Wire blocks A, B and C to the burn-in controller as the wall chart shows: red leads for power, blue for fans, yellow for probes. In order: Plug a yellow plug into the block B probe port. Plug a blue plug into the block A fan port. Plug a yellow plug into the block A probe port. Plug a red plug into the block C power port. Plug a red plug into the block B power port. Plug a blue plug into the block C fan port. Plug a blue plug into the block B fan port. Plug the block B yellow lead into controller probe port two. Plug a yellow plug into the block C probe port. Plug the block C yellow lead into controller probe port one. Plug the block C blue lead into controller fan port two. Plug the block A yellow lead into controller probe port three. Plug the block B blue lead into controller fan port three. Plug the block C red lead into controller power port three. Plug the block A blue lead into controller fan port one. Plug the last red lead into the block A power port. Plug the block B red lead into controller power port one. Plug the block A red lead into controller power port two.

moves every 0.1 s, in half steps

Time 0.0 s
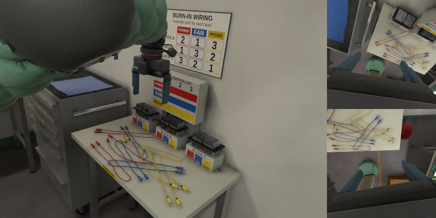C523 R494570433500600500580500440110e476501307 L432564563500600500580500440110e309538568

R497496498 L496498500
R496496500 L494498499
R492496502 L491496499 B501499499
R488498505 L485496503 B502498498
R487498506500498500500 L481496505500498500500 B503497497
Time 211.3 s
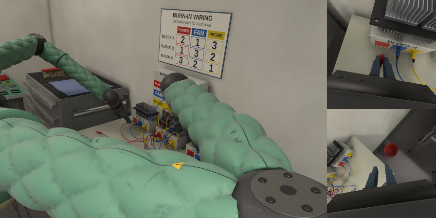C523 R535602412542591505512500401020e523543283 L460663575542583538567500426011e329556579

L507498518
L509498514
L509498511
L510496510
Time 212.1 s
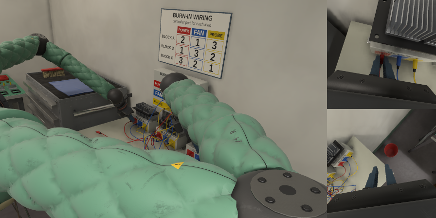C523 R535602412542591505513500401020e523543283 L464663580541583537567500426011e333556579

L514498514
hold
hold
hold
L503498506
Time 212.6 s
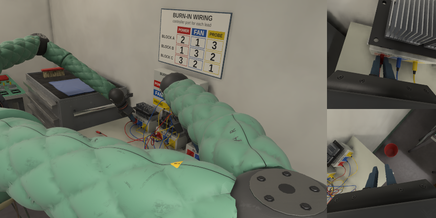C523 R535602412542591505512500401020e523543283 L465663581541584537567500426011e334555579

L500498500e508500500
L499498499
L499498499
hold
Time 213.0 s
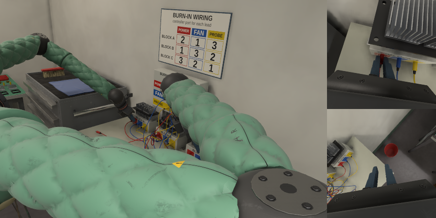C523 R535602412542591505512500401020e523543283 L465663581542583537567500426011e334555579

hold
L499498499500500500510
hold
hold
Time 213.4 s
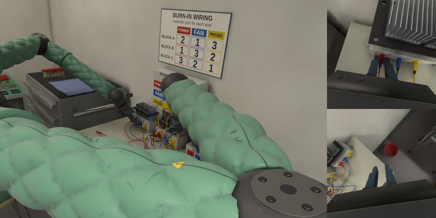C523 R535602412542591505512500401020e523543283 L465663581541583537567500426021e334555579

hold
hold
L497496500
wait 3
L490478493
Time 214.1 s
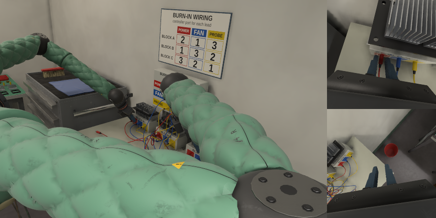C523 R535602412542591505512500401020e523543283 L465663580541583537567500426021e334555579

L480458483
L467442468501492499500
L457442455500480500500
L455456445500466500500e507490498
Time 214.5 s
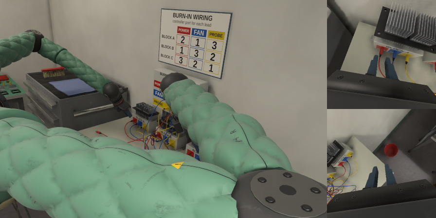C523 R535602412542591505512500401020e523543283 L458651573538583542574500433021e327551579

L455476440500454500500e528498500
L459490438500450500500e545506499
L461494440500448500500
L459498438500448500500
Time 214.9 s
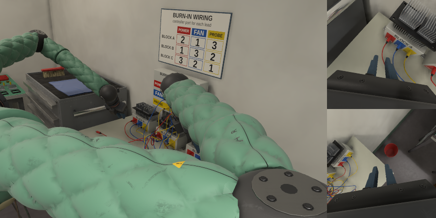C523 R535602412542591505512500401020e523543283 L450649560521583553593500464021e332551579

L458498440500448500500
L460498438501446501500
L459502436501446501500
L461504437500446500500e561520495
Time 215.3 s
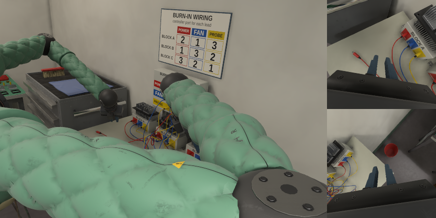C523 R535602412542591505512500401020e523543283 L443649548502582557600500497021e343555579

L461506440500448500500
L461508437501446501500
L462510435501446501500
L462514435500448500500e551528491
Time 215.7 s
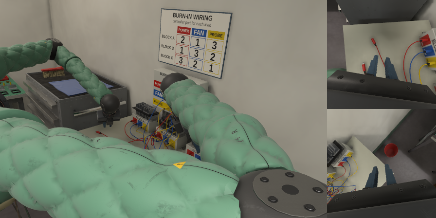C523 R535602412542591505512500401020e523543283 L434651533477582553591499540021e352560577

L464518437499448501500e556504488
L468522447499454501500e547508489
Re504494510 L474526452500462500500e542508491
L480528466500472500500e542494488
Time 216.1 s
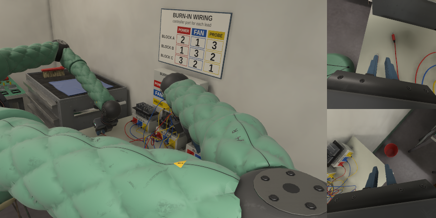C523 R535602412542591505512500401020e523542283 L428657522462582543575499567021e361561576

L488524480500484500500e530498493
L494514492e514506497
hold
L497500500500498500500
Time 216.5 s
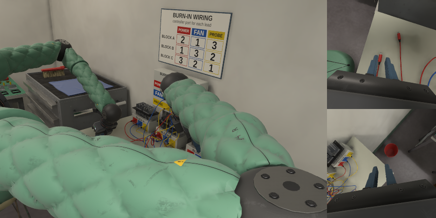C523 R535602412542591505512500401020e523542283 L427660521460582541571500570021e365560575

hold
hold
hold
L494512503499500499500
L492528506
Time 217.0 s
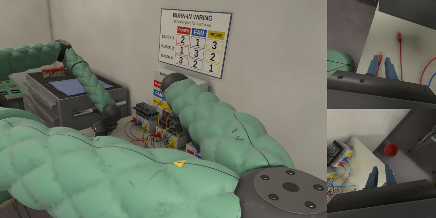C523 R535602412542591505512500401020e523542283 L427661521460582541571500571021e365561575

L492536506
L494536503500498500500
L496528501
L497520500
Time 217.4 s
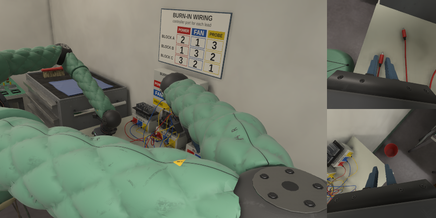C523 R535602412542591505512500401020e523542283 L426669522459582540570500571021e365566575

hold
L497500500
L496498501499500499480
hold
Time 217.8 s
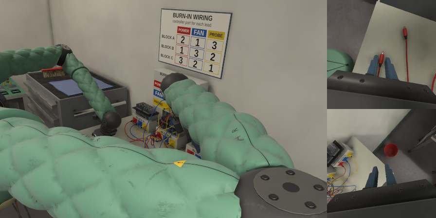C523 R535602412542591505512500401020e523542283 L426670522459582540570500571021e365567575

L497498500
hold
hold
hold
L500474500500502500500
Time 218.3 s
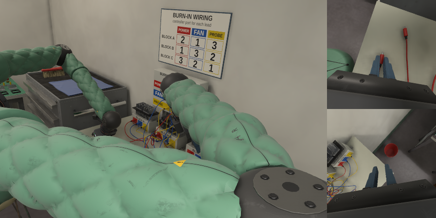C523 R535602412542591505512500401020e523542283 L426670522459582540570500571011e364567575

L503444500500504500500
L514416497501514499500e508446497
Re506502508 L527400495500524500500
L538394495501532501500
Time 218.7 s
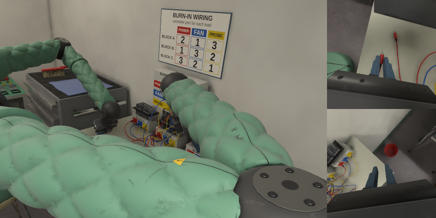C523 R535602412542591505512500401020e523542283 L430654521464582544577500564011e365556574

L544398495501536501500
L551400496500540500500
L554404496500542500500e515430487
L557408496500546500500
